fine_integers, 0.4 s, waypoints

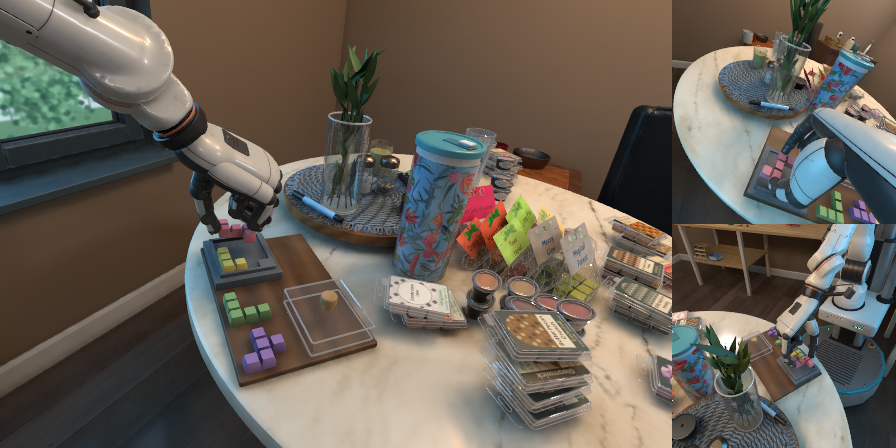R 601 33 78, 8 24 -97, 88 -48 -5, 28, tips 22 34 176, 21 103 178, 9 64 89, -14 60 80, -31 59 72. Camera 268 -424 401, 70 53 -49, 65 -75 11
60086,3272,7831,-25445,-15031,-2849,2813,2151,3391,17619,2130,10267,17787,921,6400,8860,-1413,6045,7996,-3125,5940,7223

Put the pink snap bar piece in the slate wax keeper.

59615,3297,7889,-24751,-15974,-2721,1304,2228,4709,17330,2256,8877,17549,924,6402,8851,-1420,5992,8052,-3073,5940,7210
